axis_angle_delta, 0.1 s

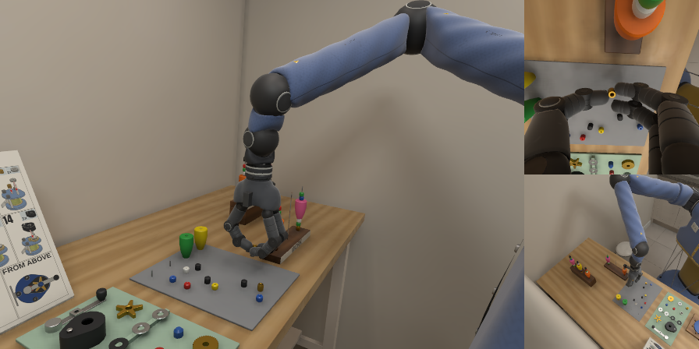R 649 54 43, 0 0 -100, -88 -48 0, 5, tips 0 -15 158, 15 13 160, -15 10 160. Base. Camera 43 453 393, 81 -55 -22, -54 -84 7

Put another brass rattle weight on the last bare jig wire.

position: 0.4 -0.7 4.9; rotation: -0.17 0.97 -0.14 0.1; gripper: 0.4; thumb: 0.0 0.0 0.0; index: 0.0 -0.1 -0.1; middle: 0.0 0.0 0.0
base: 0.0 0.0 0.0
